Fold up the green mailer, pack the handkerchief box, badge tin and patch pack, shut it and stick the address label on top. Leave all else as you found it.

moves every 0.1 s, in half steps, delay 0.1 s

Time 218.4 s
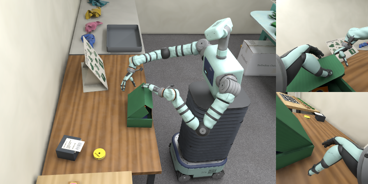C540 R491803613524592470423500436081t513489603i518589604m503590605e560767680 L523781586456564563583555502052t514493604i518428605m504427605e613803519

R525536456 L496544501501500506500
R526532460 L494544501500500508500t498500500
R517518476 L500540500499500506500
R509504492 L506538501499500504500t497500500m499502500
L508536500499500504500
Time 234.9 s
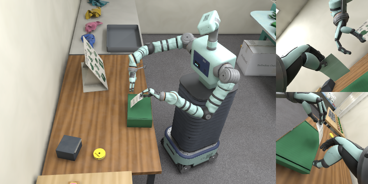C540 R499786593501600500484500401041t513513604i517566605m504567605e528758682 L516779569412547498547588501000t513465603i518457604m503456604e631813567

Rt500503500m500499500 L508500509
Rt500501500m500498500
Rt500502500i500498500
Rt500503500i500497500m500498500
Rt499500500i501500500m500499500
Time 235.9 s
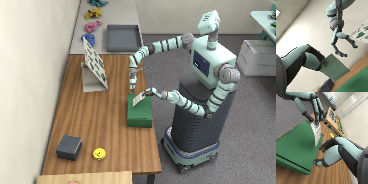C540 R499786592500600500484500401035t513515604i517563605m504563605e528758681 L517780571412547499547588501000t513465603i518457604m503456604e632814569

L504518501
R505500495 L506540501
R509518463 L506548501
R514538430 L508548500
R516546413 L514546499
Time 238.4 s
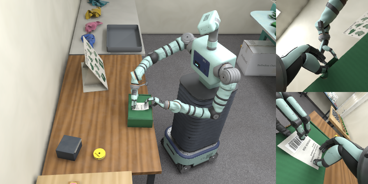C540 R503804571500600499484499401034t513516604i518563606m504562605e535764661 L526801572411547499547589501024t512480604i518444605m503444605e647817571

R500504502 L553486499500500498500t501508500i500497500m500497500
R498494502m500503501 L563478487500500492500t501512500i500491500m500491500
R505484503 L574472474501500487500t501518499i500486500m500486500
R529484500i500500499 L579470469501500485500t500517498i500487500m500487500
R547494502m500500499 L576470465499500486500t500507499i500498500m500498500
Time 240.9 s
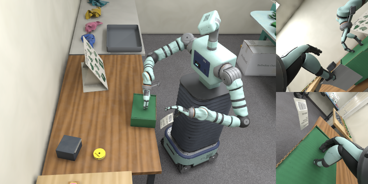C540 R523805571500600500484500401035t513515604i518564605m504563605e535769667 L559791539418557499557582501080t516505604i518411604m503410606e680800538

R501488504
R499468504t500496500i500503500m500503500
R494446511t500491500i500508500m500509500
R493434524t500497500i500502500m500503500 Lt499501499
R495432542t500494500i500506500m500506500 Lt499502499
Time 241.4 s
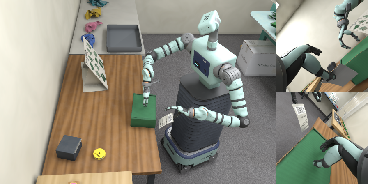C540 R522795574500600500484500401046t513510604i518569605m504569605e532764669 L559791539418557499557582501080t516505603i518411604m503410606e680800538

R498434556t500491500i500509500m500508500
R499438564t500485500i500513500m500514500
R499438564t500483499i500513500m500517500 Lt499500500
R499438562t500487499i500510500m500513500
R500440557
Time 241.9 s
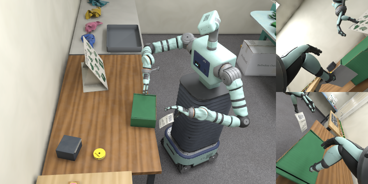C540 R521777591499600500484499401081t513491604i518586605m503588606e527755683 L559791539418557499557582501080t515506603i518411604m503410606e680800538

R502462536i500504499
R501486514
Lt499500500
hold
hold
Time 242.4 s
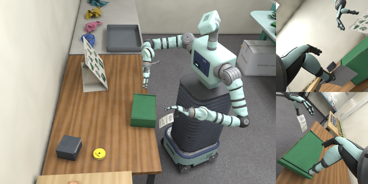C540 R521774594500600500484500401081t513490603i518586605m503589606e527752687 L559791539418558499558582501080t514506603i518411604m503410606e680800538

hold
R501498504
R499498504 L501496504
hold
hold
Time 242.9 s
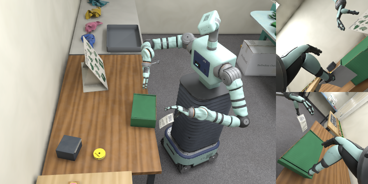C540 R521774594500600500484500401081t513490603i518586605m503589606e527752687 L559791539418558499557582501080t514506603i518411604m503410606e680800538

hold
hold
hold
hold
hold
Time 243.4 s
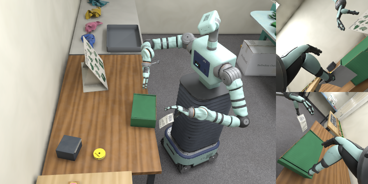C540 R521774594500600500484500401081t513490603i518586605m503589606e527752687 L559791539418557499557582501080t514506603i518411604m503410606e680800538

hold
hold
hold
Lt499500500
hold
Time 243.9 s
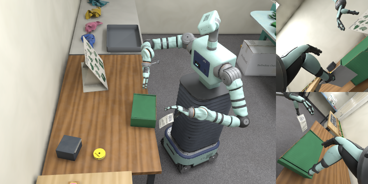C540 R521774594500600500484500401081t513490603i518586605m503589606e527752687 L559791539418557499557582501080t514506603i518411604m503410606e680800538

hold
hold
hold
hold
hold
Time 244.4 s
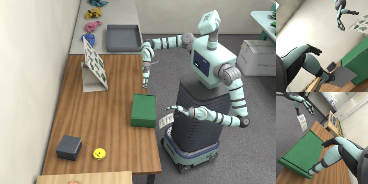C540 R521774594500600500484500401081t513490603i518586605m503589606e527752687 L559791539418557499557582501080t513506603i518411604m503410606e680800538

hold
hold
hold
hold
Lt501500500
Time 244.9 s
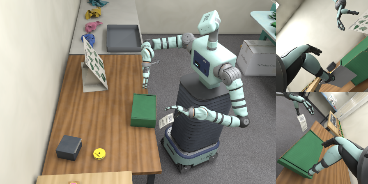C540 R521774594500600500484500401081t513490603i518586605m503589606e527752687 L559791539418557499557582501080t513506603i518411604m503410606e680800538

hold
hold
hold
hold
hold
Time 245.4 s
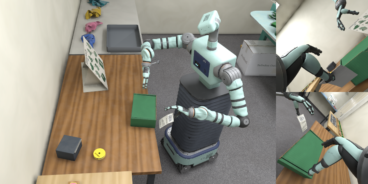C540 R521774594500600500484500401081t513490603i518586605m503589606e527752687 L559791539418557499557582501080t514506603i518411604m503410606e680800538

hold
hold
hold
hold
hold
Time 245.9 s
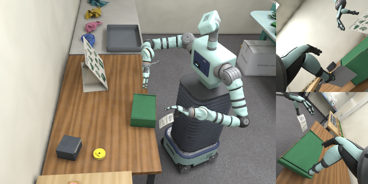C540 R521774594500600500484500401081t513490603i518586605m503589606e527752687 L559791539418557499557582501080t514506603i518411604m503410606e680800538

hold
hold
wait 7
Lt499500500
hold
hold
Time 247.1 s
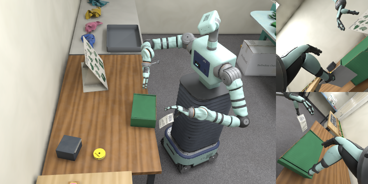C540 R521774594500600500484500401081t513490603i518586605m503589606e527752687 L559791539418557499557582501080t513506603i518411604m503410606e680800538

hold
hold
hold
hold
hold
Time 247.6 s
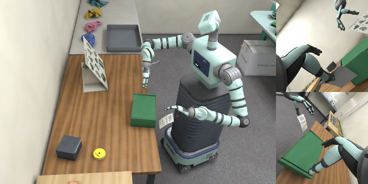C540 R521774594500600500484500401081t513490603i518586605m503589606e527752687 L559791539418557499557582501080t513506603i518411604m503410606e680800538

Lt501500500
hold
hold
hold
hold
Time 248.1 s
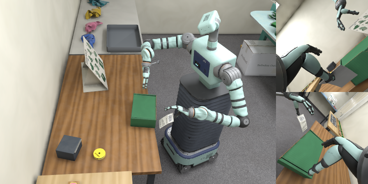C540 R521774594500600500484500401081t513490603i518586605m503589606e527752687 L559791539418557499557582501080t514506603i518411604m503410606e680800538

hold
hold
hold
hold
hold
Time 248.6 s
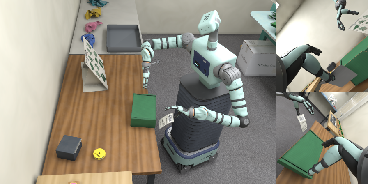C540 R521774594500600500484500401081t513490603i518586605m503589606e527752687 L559791539418557499557582501080t514506603i518411604m503410606e680800538

hold
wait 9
Lt499500500
hold
hold
hold
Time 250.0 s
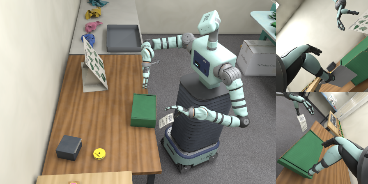C540 R521774594500600500484500401081t513490603i518586605m503589606e527752687 L559791539418557499557582501080t513506603i518411604m503410606e680800538

hold
hold
hold
Lt500501500
hold
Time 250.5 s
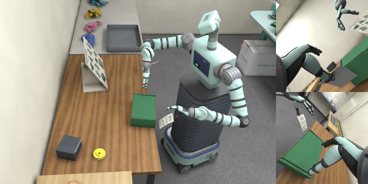C540 R521774594500600500484500401081t513490603i518586605m503589606e527752687 L559791539418557499557582501080t513505603i518411604m503410606e680800538

Lt501500500
hold
hold
hold
hold
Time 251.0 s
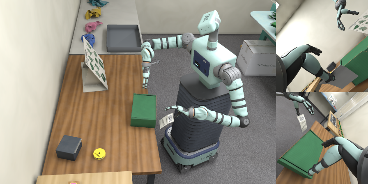C540 R521774594500600500484500401081t513490603i518586605m503589606e527752687 L559791539418557499557582501080t514506603i518411604m503410606e680800538

hold
hold
hold
hold
hold
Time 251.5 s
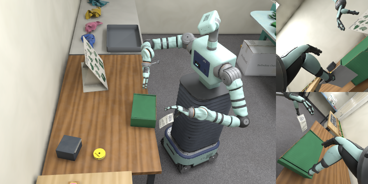C540 R521774594500600500484500401081t513490603i518586605m503589606e527752687 L559791539418557499557582501080t514505603i518411604m503410606e680800538

hold
hold
hold
hold
hold
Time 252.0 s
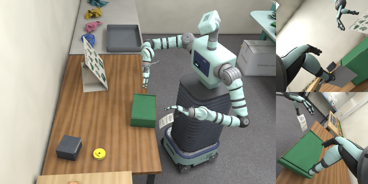C540 R521774594500600500484500401081t513490603i518586605m503589606e527752687 L559791539418557499557582501080t514505603i518411604m503410606e680800538

hold
R542520479499496506500t500504501i499500500m500499500 L502494502t499498502i500501501m500501500
R584542453501492512500t500508501i500496500m500495499 L502490502t499494502i500505501m500505500
R599550444499490515500i500496500 L502488500t499495502
R593552445499488515500i500498500m500495500 L502490500t499499501i500507501m500504500
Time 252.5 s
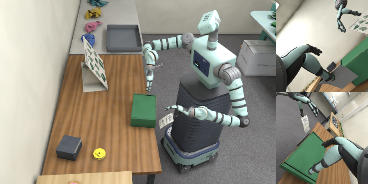C540 R534782586492600500489499401074t513496604i518582607m504585605e528757679 L559790539418558499557582501074t513502605i518415605m503414605e680800538

R576564453501488512500i500501499m500496500 L500490502t500501500i500506500m500504500
R557574461500490510500i500503498 L500488502t500502500m500504500
R531580473497490507500t500501500i500506498m500499500 L500488502t500502500i500504500m500504500
R512584481499490504500t500505501i500504499m500499500 L501490504i500505500m500505500
R501586487499490504500t500500501i500506498 L501490504t500502500i500505500m500505500
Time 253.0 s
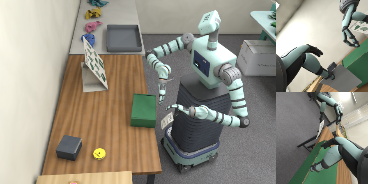C540 R547803575484599499499499400070t513499604i517581607m504582605e534770670 L559788539418558499558582501070t513504605i518423605m503420605e679800537

R496580489498492502500t500499500i500502499 L501488504t500502500i500504500m500505500
R481548496i500501499 L501488504i500505500m500505500
R468516503498498502500i500501498 L500490502i500505500m500505500
R460500504498496502500i500503498 L500490502i500505500m500505500
R458496505500494500500 L501488504i500505500m500505500
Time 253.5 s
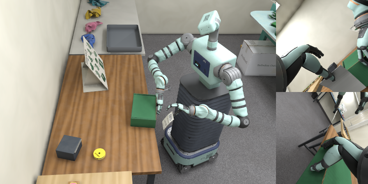C540 R542815574482598497504498400070t513498605i517580607m504581605e536775671 L559786539418558499557582501065t513506605i518430605m503427605e679800536

R454496506500494500500t499502500i500502500m500499500 L500488502i500505500m500505500
R454498504500494500500t499506501i500498501m500497500 L500490502i500505500m500505500
R458498503500494500500 L500490502i500505500m500505500
R462490506500496500500t499506500m499497500 L502490502i500505500m500505500
R488452519500500498500t499506500i500497500m499497500 L503490503i500505500m500505500
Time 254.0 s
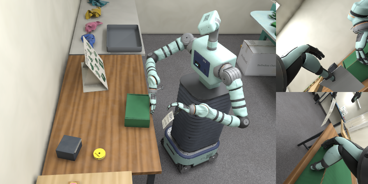C540 R530815574483598497510498400065t514502605i517581606m504579605e534772672 L559784539418558499558582501058t513506605i518437605m503434606e678799536

R513414534501506496500t499505500 L501488504i500505500m500506500
R508398547502512491500t500505500i500496500m500496500 L501488504i500505500m500506500
R485400552503516487500t500504500i500497500 L503490503i500506500m500506500
R450422545501518487500t500497499i500502499 L500490502i500506500m500506500
R456460526t500501499i500497499m500494500 Li500506500m500506500
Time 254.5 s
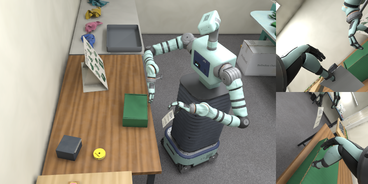C540 R527793584490599499500499400053t513509605i517576606m504575605e528758681 L559782539418557499557582501049t513506605i518445606m503443606e678799535

R482488510502504498500i500492499m500489500 L500496502i500506500m500506500
Rt500504500i500489500 Li500506500m500506500
Rt500504500i500490500m500495500 Li500506500m500506500
Rt500504500i500495500m500497500 Li500506500m500506500
Rt500504500i500496500 Li500505500m500506500
